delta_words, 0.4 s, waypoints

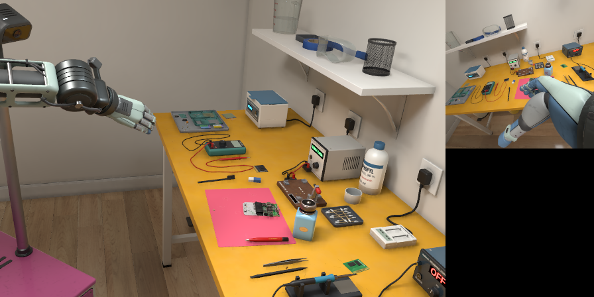R -200 389 1025, -13 58 80, 98 17 4, 81, tips 13 -10 103, 18 89 104, 3 90 105, -11 90 102, -24 88 86. Camera 702, 3 41 91, 100 -6 0

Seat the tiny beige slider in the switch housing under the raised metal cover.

R up 1 close 8i496500500m500463488r500464495l502480506
